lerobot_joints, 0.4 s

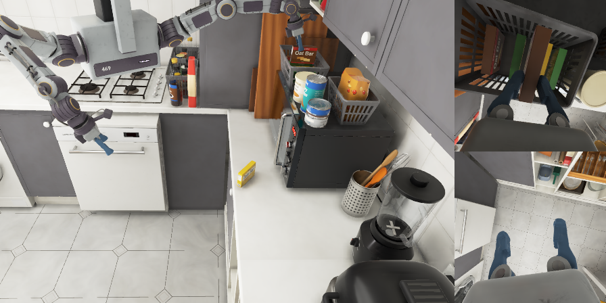R joints 138 41 17 109 15 -31 73, 395 -217 306, 8 48 -88, 99 -11 3, 72. L joints 139 43 -47 36 -18 -64 17, 363 693 479, 20 31 -93, 84 -54 0, 20. Torso joints 830. Base. Camera 1319 -406 957, -63 48 -61, 58 82 5
{"right_j1.pos": 137.5, "right_j2.pos": 41.5, "right_j3.pos": 17.0, "right_j4.pos": 109.3, "right_j5.pos": 15.1, "right_j6.pos": -30.9, "right_j7.pos": 73.0, "right_grip.pos": 100, "left_j1.pos": 138.8, "left_j2.pos": 43.1, "left_j3.pos": -46.6, "left_j4.pos": 36.2, "left_j5.pos": -18.0, "left_j6.pos": -64.5, "left_j7.pos": 16.6, "left_grip.pos": 28, "t1.pos": 829.8, "forward.pos": 0.0, "left.pos": 0.0, "turn_left.pos": 0.0}

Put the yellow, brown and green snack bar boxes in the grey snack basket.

{"right_j1.pos": 137.5, "right_j2.pos": 41.5, "right_j3.pos": 17.0, "right_j4.pos": 109.3, "right_j5.pos": 15.1, "right_j6.pos": -31.0, "right_j7.pos": 73.0, "right_grip.pos": 100, "left_j1.pos": 133.5, "left_j2.pos": 43.2, "left_j3.pos": -45.3, "left_j4.pos": 42.7, "left_j5.pos": -18.2, "left_j6.pos": -54.1, "left_j7.pos": 17.1, "left_grip.pos": 0, "t1.pos": 829.8, "forward.pos": 0.1, "left.pos": -0.1, "turn_left.pos": 0.0}
